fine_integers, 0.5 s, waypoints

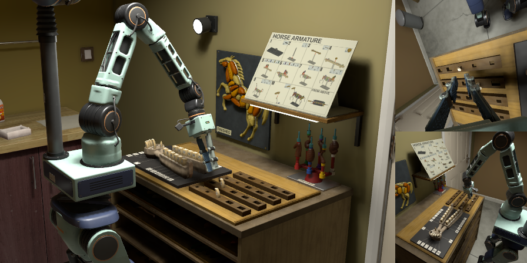R 396 -137 133, 1 -45 -89, -3 89 -45, 22. Base. Camera -711 -1538 767, 57 77 -27, 80 -60 1
39597,-13720,13252,-482,30481,-7318,2211,0,0,0

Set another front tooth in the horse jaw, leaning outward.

39273,-16605,8728,-492,30470,-7323,2211,-5,-5,0
